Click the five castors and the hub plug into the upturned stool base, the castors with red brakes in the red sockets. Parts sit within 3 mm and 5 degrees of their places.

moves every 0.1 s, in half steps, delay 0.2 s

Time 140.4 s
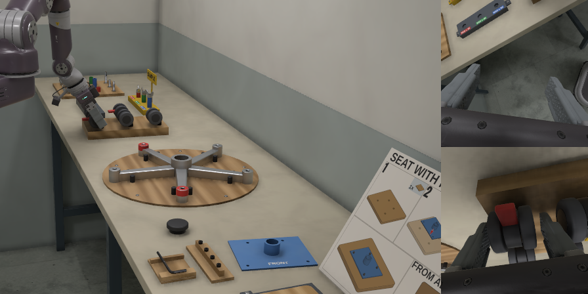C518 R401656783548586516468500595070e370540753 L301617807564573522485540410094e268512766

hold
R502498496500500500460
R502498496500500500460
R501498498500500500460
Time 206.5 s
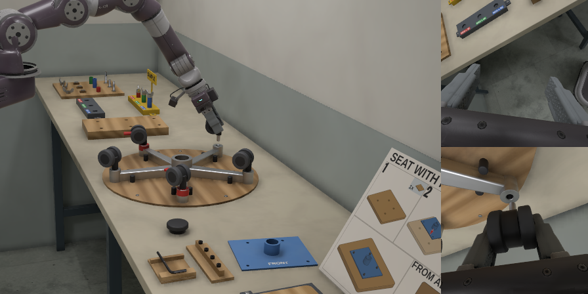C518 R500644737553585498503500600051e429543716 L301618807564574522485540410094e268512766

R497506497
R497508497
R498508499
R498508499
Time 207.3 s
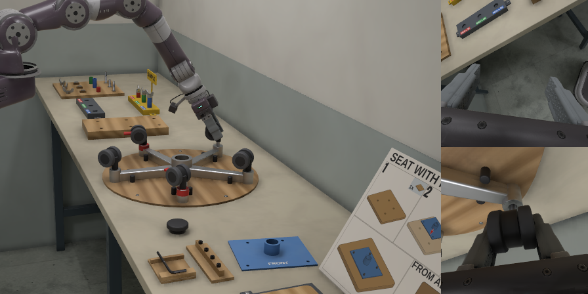C518 R500649737552585498503501600051e430547716 L301618807564574522485540410094e268512766

R498508499
R496508498
R496508498
R498508499
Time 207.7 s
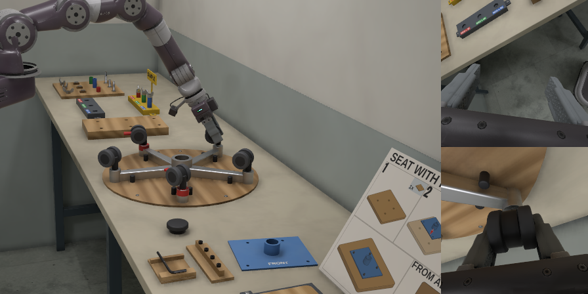C518 R500652737552585498503501600051e431549716 L301618807564574522485540410094e268512766

R496512498
R497516497
R497522497
R497526497
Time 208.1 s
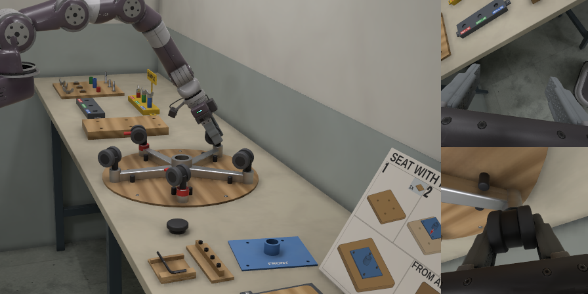C518 R500652737553585498503501600051e431550716 L301618807564573522485540410094e268512766

R497530497
R499536497
R499540497
R499544497
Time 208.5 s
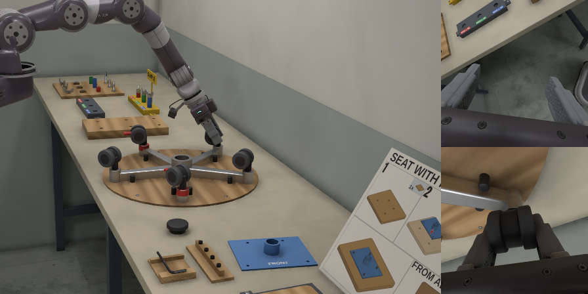C518 R500652737553585498503501600051e431551716 L300618807564573522485541410094e268512767

R506504500500500500500
hold
hold
hold
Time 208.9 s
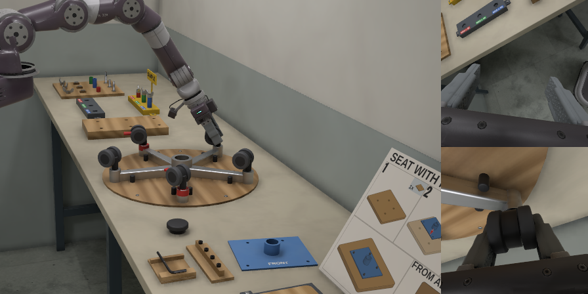C518 R500652737553585498503500600051e431550716 L301618807564573522485540410094e268512766

hold
hold
R504498502 L503500499
R504494502
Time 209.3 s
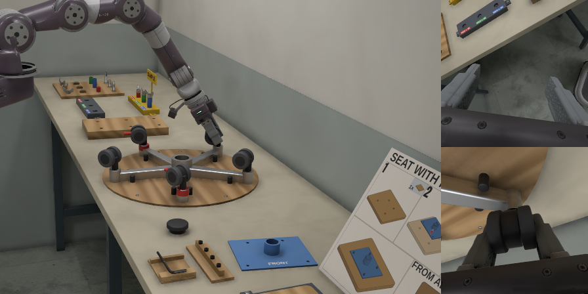C518 R500652737553585498503500600051e431551716 L301617807564573522485540410094e268512766

R504492502
hold
hold
R506494500499500502519
R506496500
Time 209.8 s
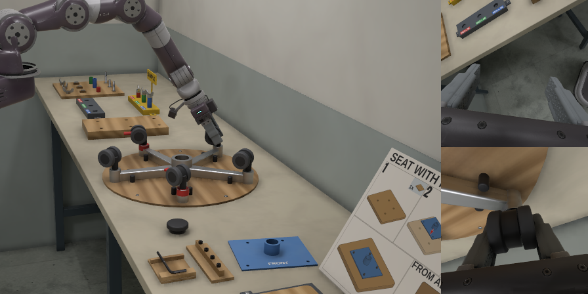C518 R500652737553585498503500600051e430550716 L301618807564573522485540410094e268512766

hold
hold
hold
hold
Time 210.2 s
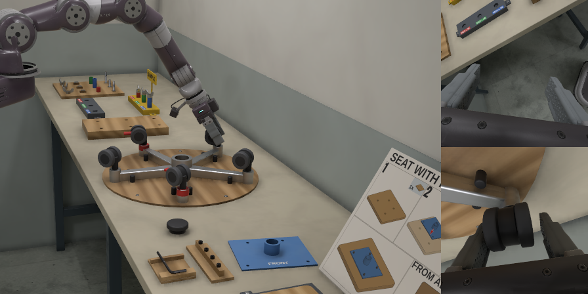C518 R502652738553585498502501600070e431550716 L302618807564574522485540410094e268512766

R494498498
hold
hold
hold
